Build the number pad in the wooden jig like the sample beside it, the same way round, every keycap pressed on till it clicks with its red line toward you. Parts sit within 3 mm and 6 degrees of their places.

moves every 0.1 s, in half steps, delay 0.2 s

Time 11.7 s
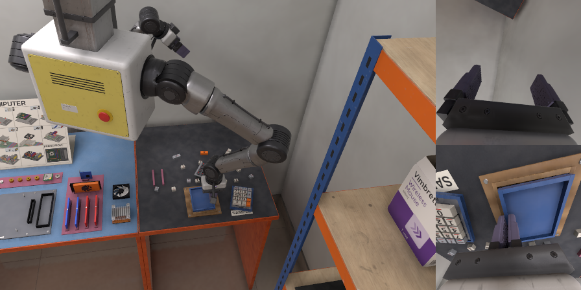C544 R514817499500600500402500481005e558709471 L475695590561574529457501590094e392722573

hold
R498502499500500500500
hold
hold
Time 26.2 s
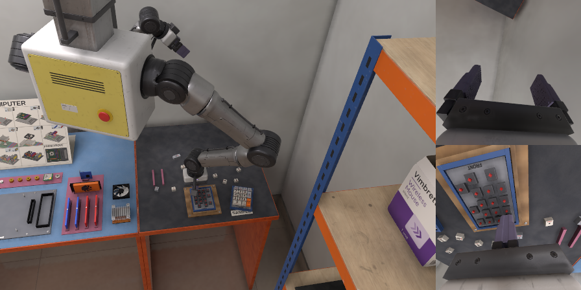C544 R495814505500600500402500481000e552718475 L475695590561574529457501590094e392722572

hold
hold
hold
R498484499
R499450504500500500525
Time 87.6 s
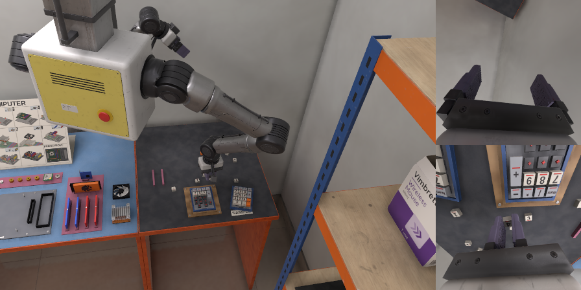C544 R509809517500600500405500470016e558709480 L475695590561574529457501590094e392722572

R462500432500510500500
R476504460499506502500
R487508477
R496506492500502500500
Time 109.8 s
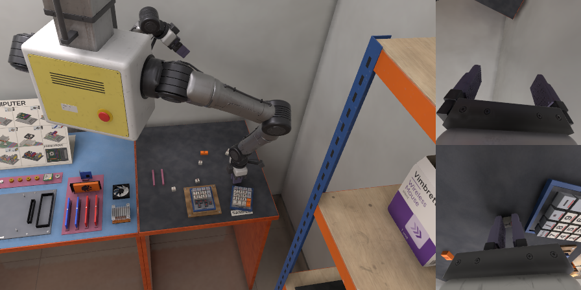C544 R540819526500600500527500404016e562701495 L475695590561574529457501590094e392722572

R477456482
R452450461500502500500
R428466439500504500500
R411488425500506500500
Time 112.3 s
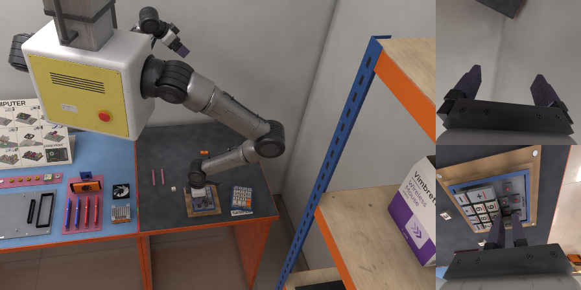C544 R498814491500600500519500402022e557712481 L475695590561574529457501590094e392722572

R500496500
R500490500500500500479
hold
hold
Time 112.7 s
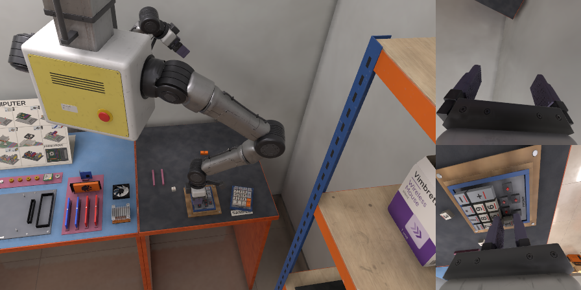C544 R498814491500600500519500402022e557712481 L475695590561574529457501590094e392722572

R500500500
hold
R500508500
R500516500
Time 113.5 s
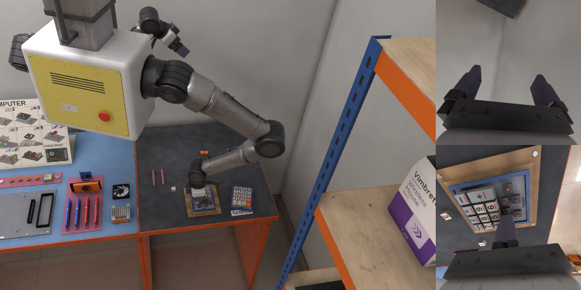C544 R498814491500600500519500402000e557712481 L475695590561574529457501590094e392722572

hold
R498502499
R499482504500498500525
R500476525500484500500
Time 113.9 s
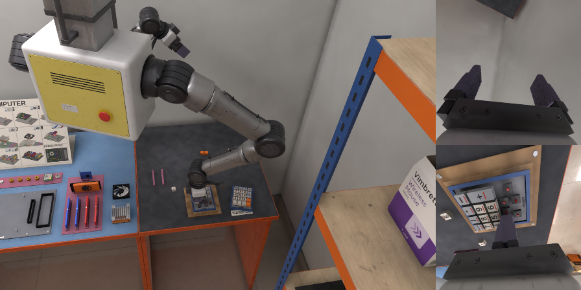C544 R498814491500600500519500402000e556712481 L475695590561574529457501590094e392722572

R505482554500466500500
R503494584500450500500
R501498602500438500500
R503500609500432500500e491492590
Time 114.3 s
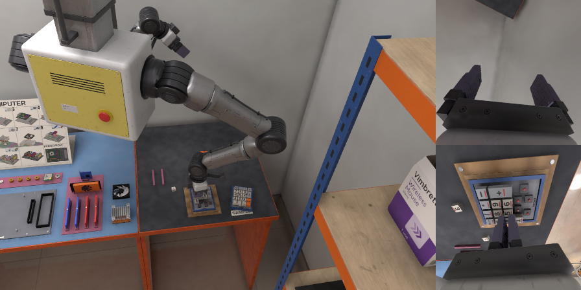C544 R498811498500600500534500406010e558710484 L475695590561574529457501590094e392722573

R504500611500432500500e489488595
R504500611500432500500
R503500611500432500500
R503502609500432500500
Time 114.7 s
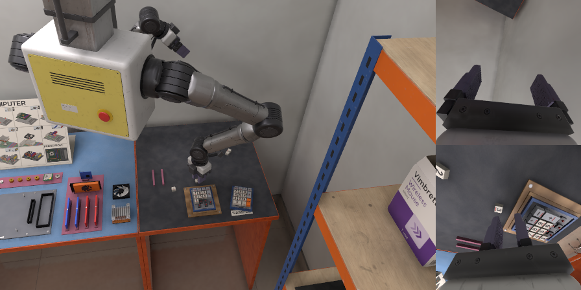C544 R499811524500600500578500437025e555708506 L475695590561574529457501590094e392722573

R502506606500434500500
R501518589500444500500
R502526568500456500500
R501524540500472500500
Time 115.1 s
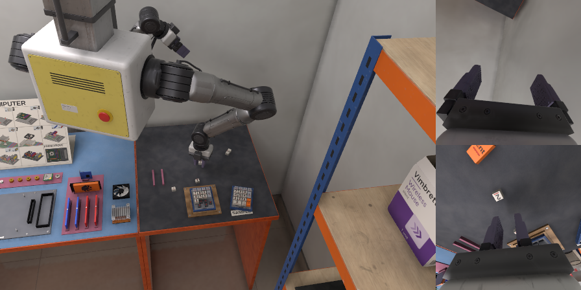C544 R499812543500600500596500474025e551705520 L475695590561574529457501590094e392722573

R501516522500486500500
Re496506499
hold
hold
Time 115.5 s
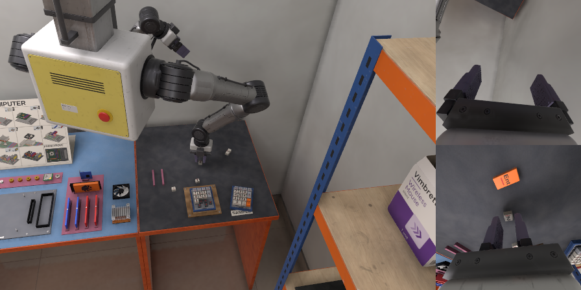C544 R500816551500600500600500491025e545705529 L475695590561574529457501590094e392722573

hold
R500514500500498500500
R499528497
R499526497
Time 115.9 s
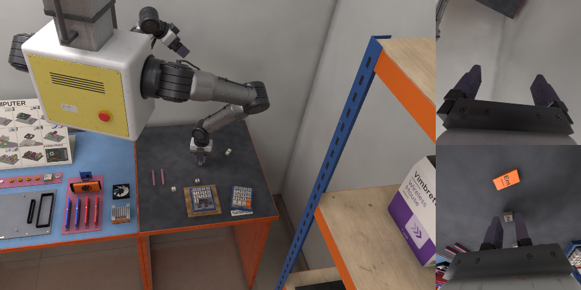C544 R500816551500600500600500491025e545706528 L475695590561574529457501590094e392722573

R498514499500500500487
hold
hold
hold
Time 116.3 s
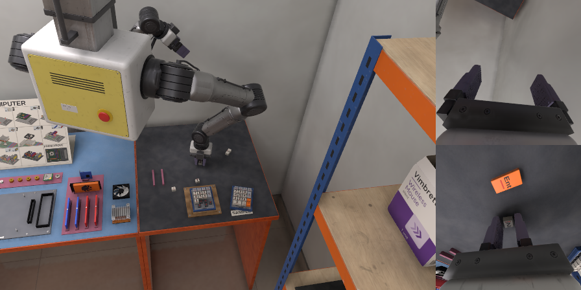C544 R499820551500600500600500492025e543709529 L475695590561574529457501590094e392722573

hold
hold
hold
R500496500500500500495
R500490500
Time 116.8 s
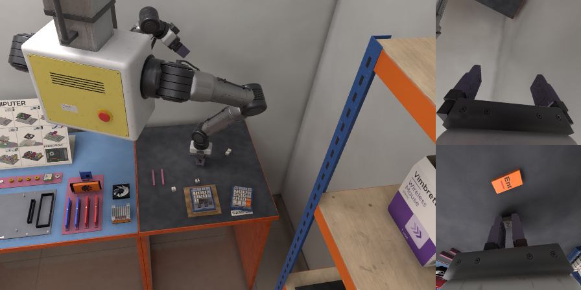C544 R499820551500600500600500492016e543709529 L475695590561574529457501590094e392722573

R500478500
R501468498500504500500
R503456484500524500500
R503452465500546500500
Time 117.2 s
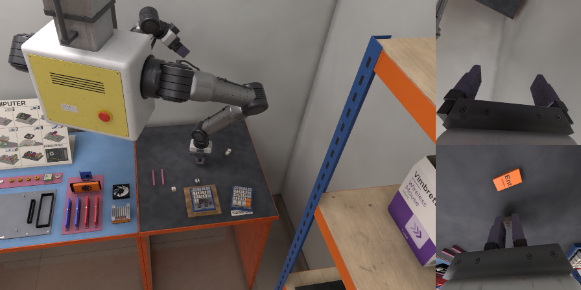C544 R499816551500600500600500491016e545706528 L475695590561574529457501590094e392722572

R503466446500570500500
R503488436500588500500
R500500430500596500500
R503502429500596500500
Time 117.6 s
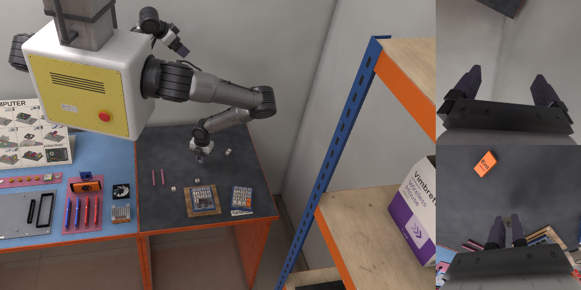C544 R500809543500600500590500455016e551705520 L475695590561574529457501590094e392722572

R502500431500596500500
R504500432500598500500
R502502431500598500500
R502502431500596500500
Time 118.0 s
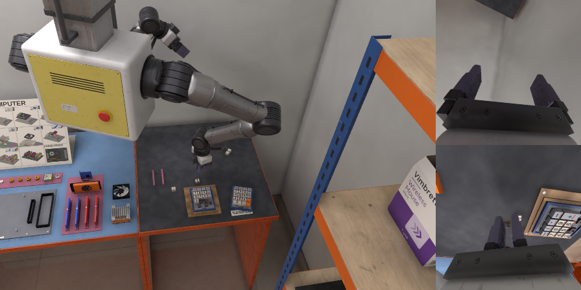C544 R501809527500600500532500405016e556710500 L475695590561574529457501590094e392722573

R502500431500596500500e507502435
R504500432500596500500e506498439
R504500432500596500500
R505502430500598500500
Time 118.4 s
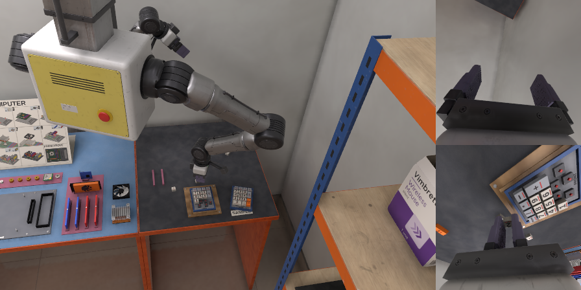C544 R501809513500600500464500407016e557710486 L475695590561574529457501590094e392722573

R502500431500598500500
R504500434500594500500
R502500444500580500500
R502502456500560500500
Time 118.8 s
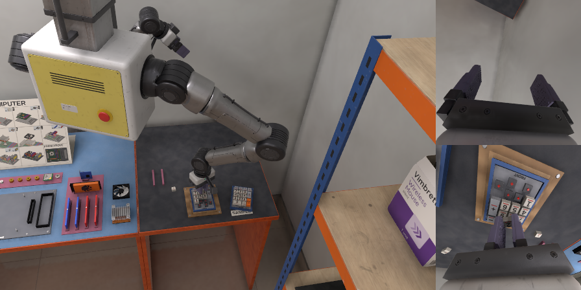C544 R502809499500600500413500450016e558710472 L475695590561574529457501590094e392722572

R500504475500538500500
R500506487500520500500
R499506496500508500500
hold
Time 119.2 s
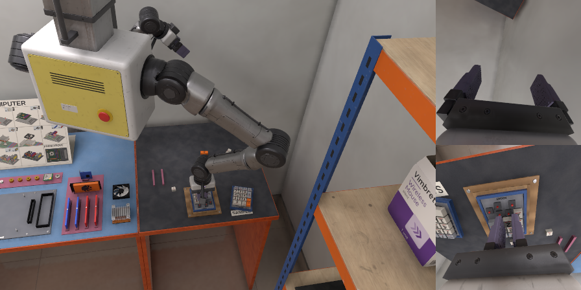C544 R502810492500600500402500480016e557709466 L475695590561574529457501590094e392722572

R500500500
hold
R500500500
R500508500
R501516498
R501518498
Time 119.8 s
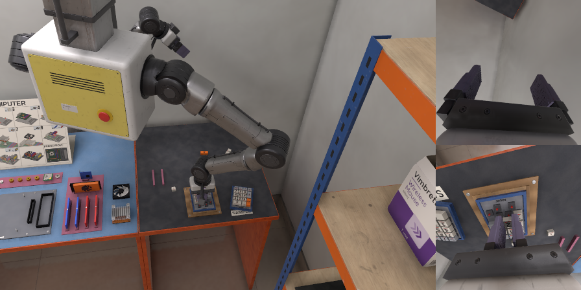C544 R502810492500600500402500481016e557709466 L475695590561574529457501590094e392722572

R500512500500502500500
R500506500
R500504500500500500510
R500502500500500500506
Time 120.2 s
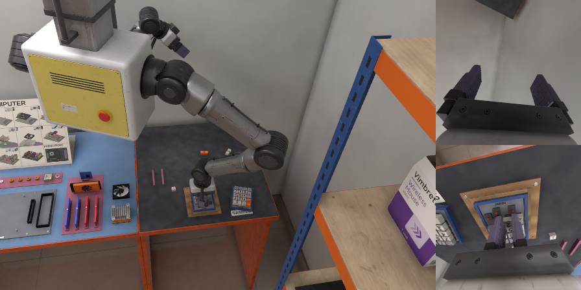C544 R502814492500600500402500481016e556711466 L475695590561574529457501590094e392722572

hold
hold
hold
R501494498
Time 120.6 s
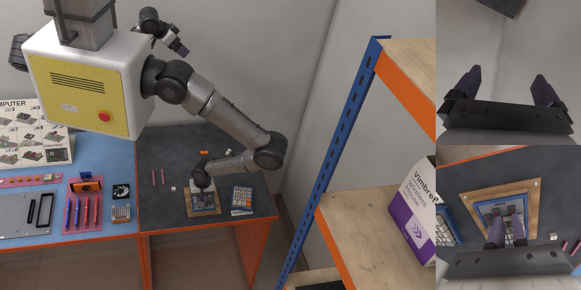C544 R502814492500600500402500482021e556711466 L475695590561574529457501590094e392722572

R500490500500500500479
R500492500
hold
hold
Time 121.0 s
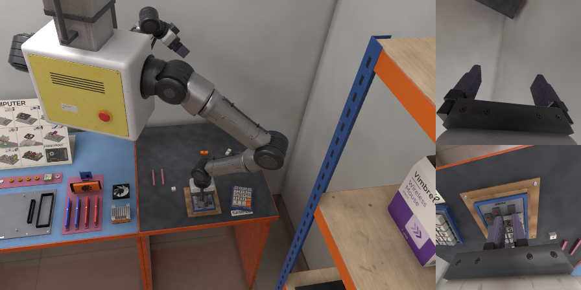C544 R502813492500600500402500482013e556711466 L475695590561574529457501590094e392722572

hold
R500508500e501502509
R500516500
R499520502
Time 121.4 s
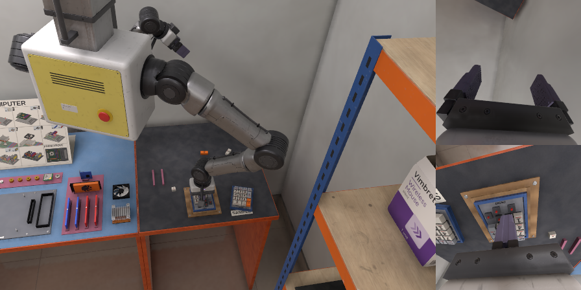C544 R502813492500600500402500482000e556710466 L475695590561574529457501590094e392722572

R500522500
R500522500
hold
hold
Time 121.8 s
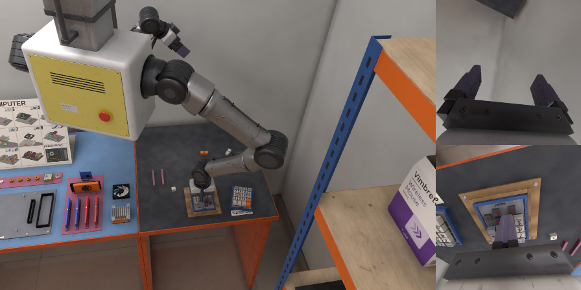C544 R502814492500600500402500482000e556711467 L475695590561574529457501590094e392722572

hold
R500502500
R499482504500498500525
R497476522500496500500
R497482547500494500500
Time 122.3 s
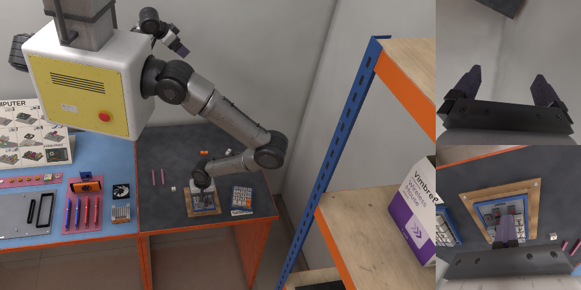C544 R502814492500600500402500481000e556711467 L475695590561574529457501590094e392722572

R488494572500492500500
R483498587500488500500
R486504592500488500500
R486512590500488500500
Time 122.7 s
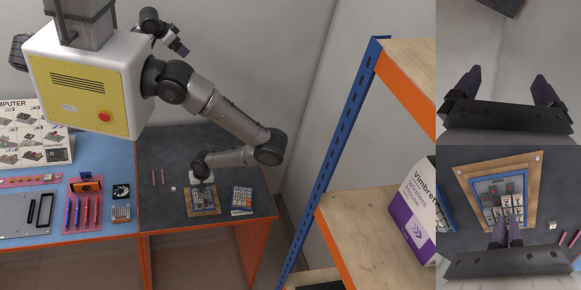C544 R501810502500600500403500477012e556711471 L475695590561574529457501590094e392722573

R488520578500490500500
R488524559500492500500
R494520536
R498514518500498500500
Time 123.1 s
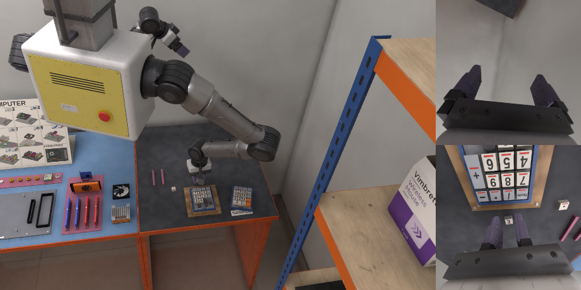C544 R498814521500600500405500468025e551719483 L475695590561574529457501590094e392722573

R500506506500498500500
hold
hold
R501514498500498500500
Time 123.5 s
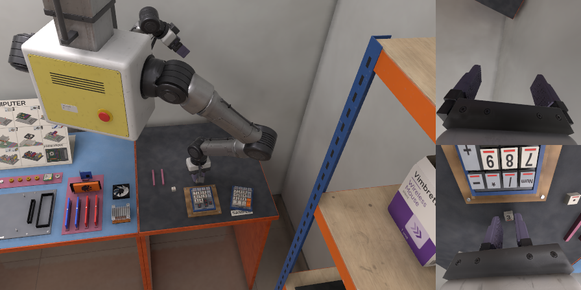C544 R497816524500600500406500467025e550721484 L475695590561574529457501590094e392722573

R501528498e490510509
R498526499500498500500
R500512500500500500487
R502504501500500500500
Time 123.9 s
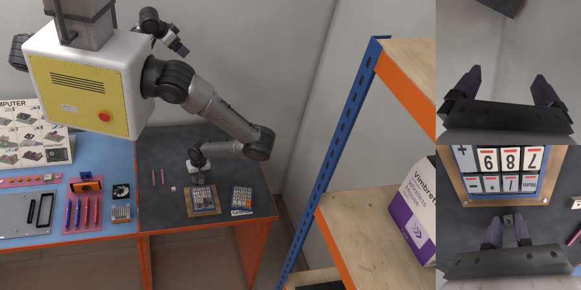C544 R497820523500600500406500466025e549722486 L475695590561574529457501590094e392722572

hold
hold
hold
hold
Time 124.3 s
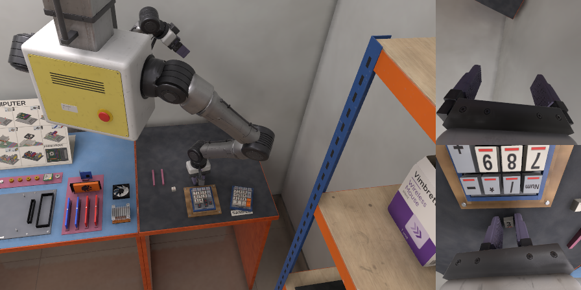C544 R497820523500600500406500466021e548722486 L475695590561574529457501590094e392722572

hold
R500496500500500500495
R500490500
R500478500
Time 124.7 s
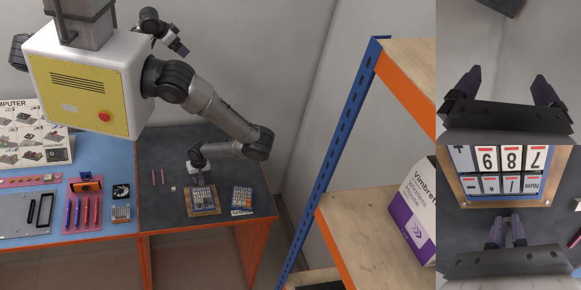C544 R497820523500600500406500466016e548722486 L475695590561574529457501590094e392722572

R501468498500496500500
R503456492500478500500
R505450485500456500500
R508466475500434500500
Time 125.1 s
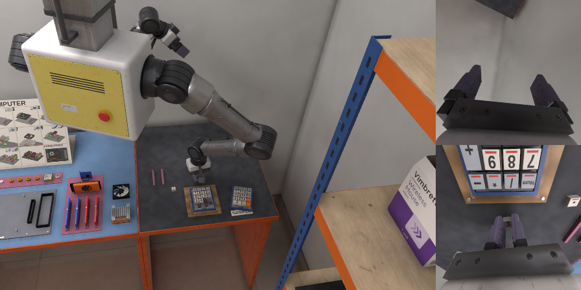C544 R497814523500600500408500460016e551719485 L475695590561574529457501590094e392722572

R510488470500420500500
R509500467500414500500
R508500469500412500500
R509500467500410500500e512480515
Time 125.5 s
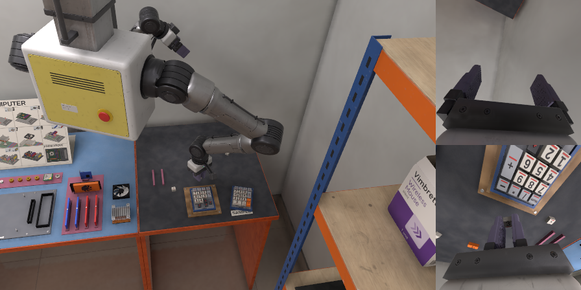C544 R499809518500600500435500424016e555714485 L475695590561574529457501590094e392722572

R511500468500410500500e511480517
R513500468500410500500e510480514
R510500470500412500500
R508500469500412500500
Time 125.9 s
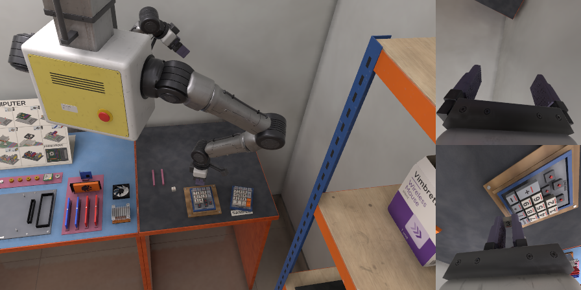C544 R501809511500600500494500400016e558710488 L475695590561574529457501590094e392722572

R508500469500412500500
R511500468500410500500
R511500468500410500500
R511500468500412500500
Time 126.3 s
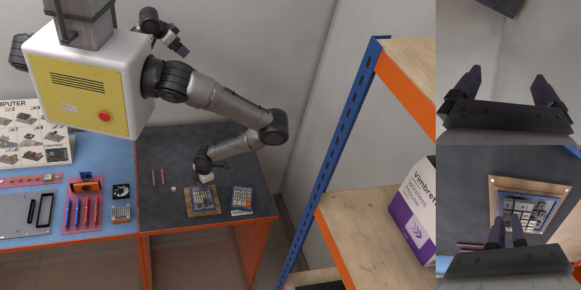C544 R503809505500600500554500416016e560706490 L475695590561574529457501590094e392722572

R511500468501412498500
R511500468500412500500e505492504
R508500469498412499500e504496489
R507502473498426499500e504496489
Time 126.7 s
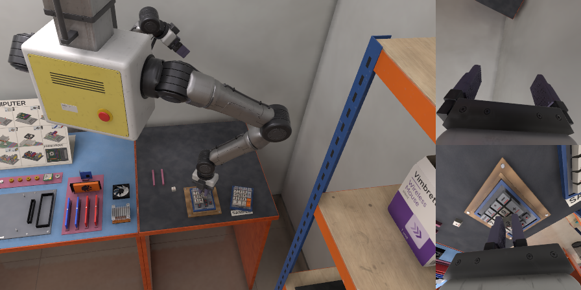C544 R505809498500600501594500465016e561704492 L475695590561574529457501590094e392722572

R505502479500444500500e501498490
R503506491502466501500e501500490
R502506494500482500500e499504489
R501504498500492500500
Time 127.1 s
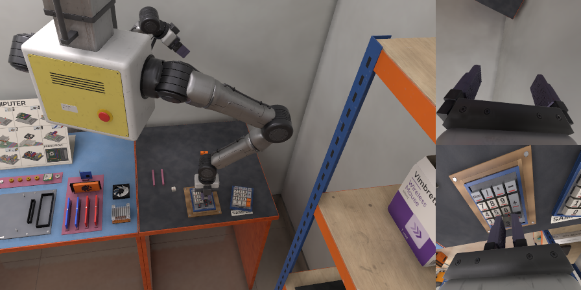C544 R507810493500600500599500515016e562703489 L475695590561574529457501590094e392722572

hold
hold
R500510500
R500518500
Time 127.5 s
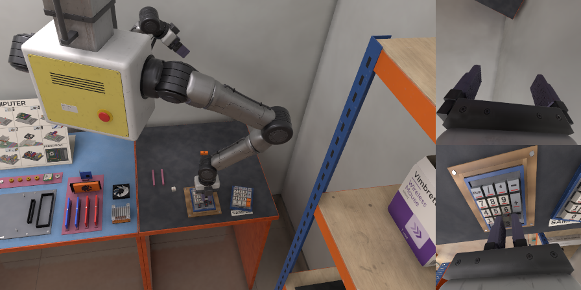C544 R507810493500600500598500519016e561703489 L475695590561574529457501590094e392722573

R500518500
R500510500
R500506500
R500504500500500500510
